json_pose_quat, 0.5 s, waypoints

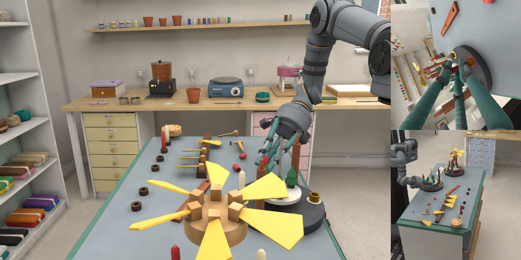R 465 53 907, 10 87 -49, 45 -48 -76, 20. Base. Camera 196 715 1256, 56 -76 -33, -81 -58 -4
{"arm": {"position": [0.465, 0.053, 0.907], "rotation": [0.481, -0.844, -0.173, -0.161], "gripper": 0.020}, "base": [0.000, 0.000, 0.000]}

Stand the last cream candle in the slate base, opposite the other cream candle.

{"arm": {"position": [0.465, 0.053, 0.906], "rotation": [0.481, -0.844, -0.176, -0.159], "gripper": 0.038}}
